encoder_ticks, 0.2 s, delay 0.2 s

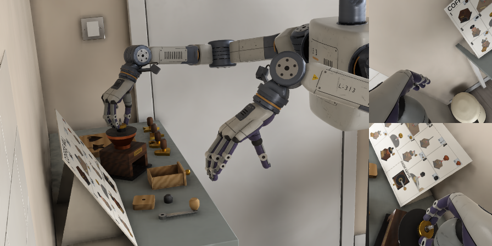R joints 70 54 -62 77 84 -62 -16, 663 -338 167, 2 -1 -100, 84 54 1, 28, tips 15 23 125, 25 66 126, 6 67 126, -10 43 56, -22 42 50. L joints 72 82 -55 117 75 -76 35, 501 382 271, 0 0 -100, -100 0 0, 96, tips 15 12 123, 21 -106 124, 4 -106 125, -13 -107 122, -28 -104 102. Torso joints 681. Camera 842 1465 747, -20 -93 -31, -97 23 -6
2844,2666,1345,2928,3009,1344,1871,28,15,23,125,25,66,126,6,67,126,-10,43,56,-22,42,50,2871,2976,1421,3381,2897,1182,2448,96,15,12,123,21,-106,124,4,-106,125,-13,-107,122,-28,-104,102,681

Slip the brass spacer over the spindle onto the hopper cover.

2867,2671,1346,2971,2980,1320,1947,48,15,16,124,24,78,126,6,77,125,-10,41,60,-21,40,54,2871,2977,1421,3381,2898,1183,2448,96,15,12,123,21,-106,124,4,-106,125,-13,-107,122,-28,-104,102,681
